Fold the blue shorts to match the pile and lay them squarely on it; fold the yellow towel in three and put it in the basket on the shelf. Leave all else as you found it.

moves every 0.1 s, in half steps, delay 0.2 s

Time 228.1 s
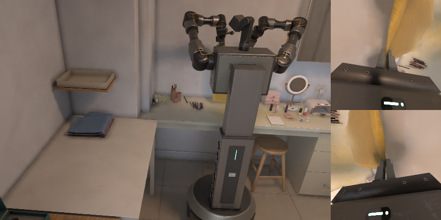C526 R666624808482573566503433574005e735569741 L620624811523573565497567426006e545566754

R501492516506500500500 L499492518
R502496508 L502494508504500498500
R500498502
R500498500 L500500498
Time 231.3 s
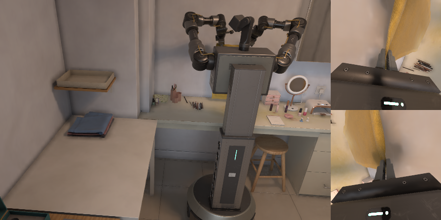C526 R667622812482570569503430572005e735569741 L620622815523570567497570428006e545567754

hold
hold
hold
hold
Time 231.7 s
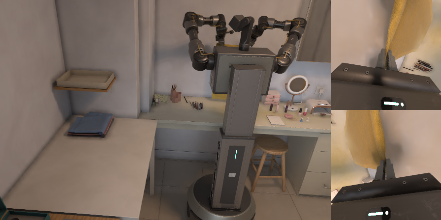C526 R667622812482570569503430572005e735569741 L620622815523570567497570428006e545567754

hold
hold
hold
hold
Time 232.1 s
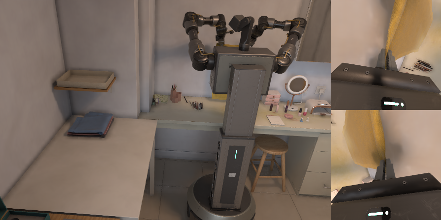C526 R667623812482570569503430572005e735569741 L620622815523570567497570428006e545567754

hold
hold
hold
hold
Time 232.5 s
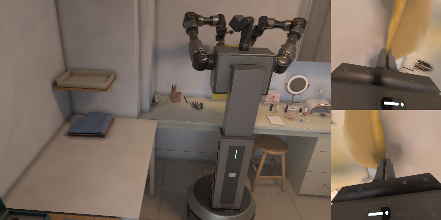C526 R667622812482570569503430572005e735569741 L620622815523570567497570428006e545567754

hold
hold
hold
hold
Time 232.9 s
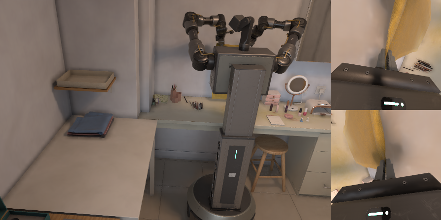C526 R667622812482570569503430572005e735569741 L620622815523570567497570428006e545567754

hold
hold
hold
hold
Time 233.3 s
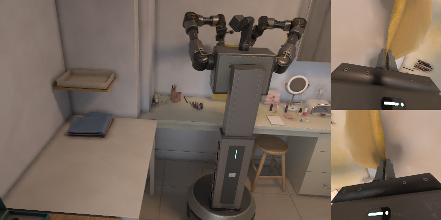C526 R667622812482570569503430572005e735569741 L620622815523570567497570428006e545567754

hold
hold
hold
hold
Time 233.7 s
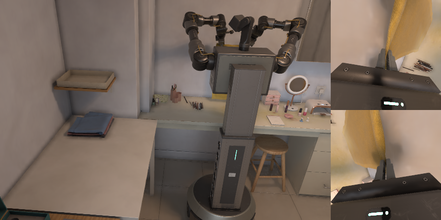C526 R667622812482570569503430572005e735569741 L620622815523570567497570428006e545567754

hold
hold
hold
hold
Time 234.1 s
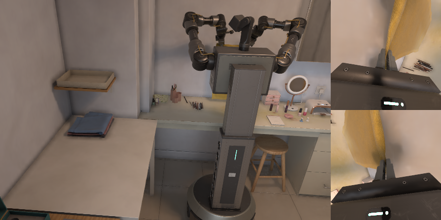C526 R667622812482570569503430572005e735569741 L620622815523570567497570428006e545567754

hold
R498516496498500500500 L498514492496500502500
R496534492496500500500e498508506 L497528486494500502500
R497544490496500500500 L497536482494500500500
R497544490496500500500 L497534480494500500500
R499542486492500502500 L497534476492500500500
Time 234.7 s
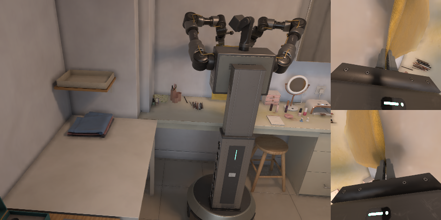C526 R666627811482571568503432573005e735571742 L620626813523572566497568427006e545569755

R499540480490500502500 L497534472490500502500
R499538476490500500500 L497534470490500502500
R499538472490500500500 L500534466490500502500
R498536466488500499500 L498536464488500499500e500504502
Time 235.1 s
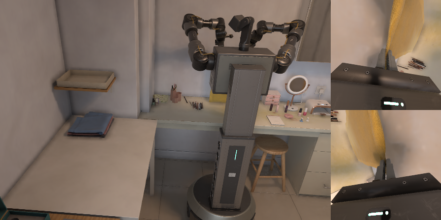C526 R666635808482575564503436577005e735574744 L619633808523576561497563423006e544571756

R498536464488500501500 L498536462486500499500
R496536458486500501500 L496536462486500501500
R498536456486500501500 L496536460488500501500
R498536454486500499500e498500502 L498538458488500501500
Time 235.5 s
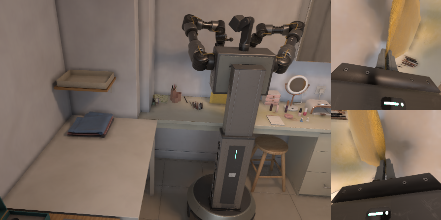C526 R665643801481580558503442581005e736577745 L619641801523580555497557418006e544573757

R498538454486500499500 L498538458486500499500
R496538454486500499500 L498540458484500501500
R496540454486500501500 L496540458484500501500
R496544456484500501500 L498542458486500501500
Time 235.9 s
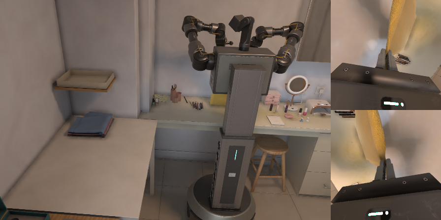C526 R665651792481585550503450587005e735578746 L618648792522585547497549413006e544576759

R498546456484500501500 L498544458486500499500
R498546458484500499500 L498546458484500501500
R498548458484500499500 L496546460484500501500
R496548458484500501500 L496548460484500501500
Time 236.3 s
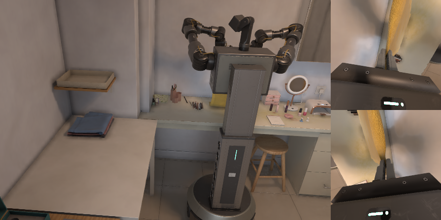C526 R664660783481589541504459591005e735582748 L618657784522590538496540408006e544580761

R496548458482500501500e498522510 L496550458482500499500
R498548458482500501500e496520510 L498548458482500501500
R498548458482500501500 L498548458484500501500
R498548458484500501500 L498548460484500501500e503528510
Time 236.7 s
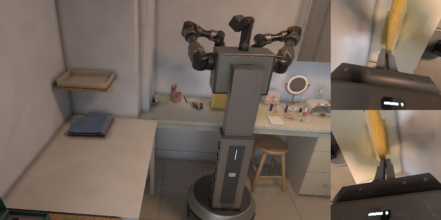C526 R664670774481593530504470595005e734586751 L617667775522594527496529404006e545587763

R498548458484500501500 L496548460484500499500e500530508
R498548458484500499500 L496546460484500499500
R496550458484500499500 L496548458484500501500
R496548460484500501500 L498548458484500501500
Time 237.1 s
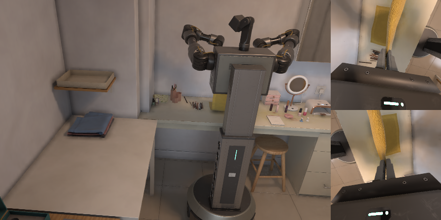C526 R663680766480596519504482598005e734593753 L617677767521596517496518402006e545593765

R498548460484500501500 L498548460484500501500
R498548458484500501500 L498546460486500501500
R498548458486500501500 L498546460486500499500
R498546460488500499500 L496546460486500499500
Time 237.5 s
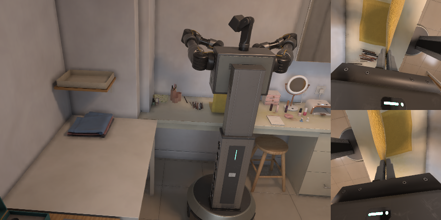C526 R663690757480598508504493600005e733601756 L616687759520598506496507400006e546601767

R498544460488500499500 L496546462488500499500
R496544462486498501500 L498544462488500501500
R498544462488500501500e494534506 L498542462488500501500
R500542464488500501500e494534504 L498540464488502501500
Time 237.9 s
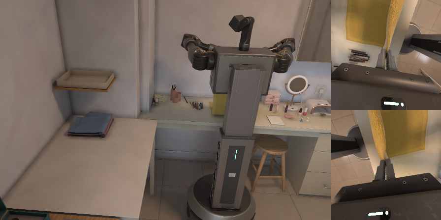C526 R662699749480598499504502600005e732610757 L616696751521598497496498400006e546610768

R498540464488500499500 L498540466488502499500
R498540466488500499500 L498540466490500500500
R498536468490500500500 L498538468490498500500
R498536468490500502500 L498536468490500502500e502532500
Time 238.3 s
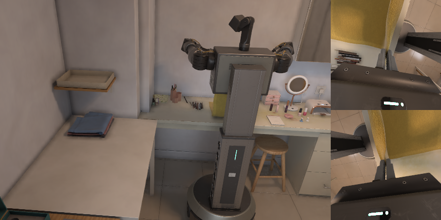C526 R662708742479597491504511599005e731617758 L616705744520597489496490401006e546619768

R499536470492500502500 L497534470490500502500e504530498
R499534472492500502500 L499532472492500500500e500528498
R499532472492500500500 L499532474492500500500e500534496
R497530474492500500500 L497530476492500500500e500532496
